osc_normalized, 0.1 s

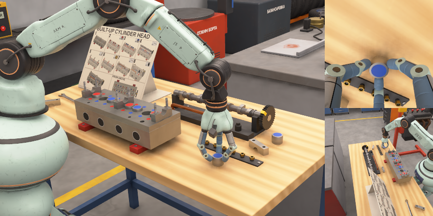R 255 -551 31, 1 0 -100, 0 100 0, 32, tips 0 -25 147, 21 12 147, -20 12 147. Base. Camera -648 -1248 655, 65 66 -38, 69 -72 -6

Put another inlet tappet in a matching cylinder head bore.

[0.000, 0.000, 0.000, 0.000, 0.000, 0.000, 0.80, 0.000, 0.060, -0.030, -0.069, -0.045, -0.049, 0.069, -0.043, -0.050, 0.000, 0.000, 0.000]
